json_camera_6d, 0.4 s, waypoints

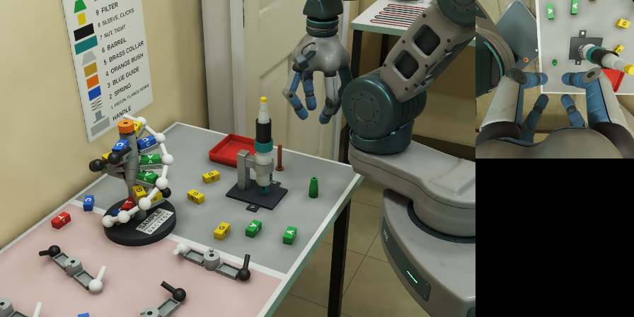R 161 -99 1149, 3 86 51, -29 -49 82, 42, tips 0 -30 157, 31 0 157, 0 30 157, -31 0 157. Base. Camera 727, -3 -85 -52
{"arm": {"position": [0.161, -0.099, 1.149], "rotation": [-0.957, 0.170, -0.237, -0.290, -0.486, 0.824], "gripper": 0.042, "thumb": [0.000, -0.030, 0.157], "index": [0.031, 0.000, 0.157], "middle": [0.000, 0.030, 0.157], "ring": [-0.031, 0.000, 0.157]}, "base": [0.000, 0.000, 0.000]}

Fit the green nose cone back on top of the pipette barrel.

{"arm": {"position": [0.162, -0.075, 1.164], "rotation": [-0.713, 0.380, -0.590, -0.701, -0.348, 0.623], "gripper": 0.042, "thumb": [0.000, -0.031, 0.157], "index": [0.031, 0.000, 0.157], "middle": [0.000, 0.031, 0.157], "ring": [-0.031, 0.000, 0.157]}, "base": [0.000, 0.000, 0.000]}
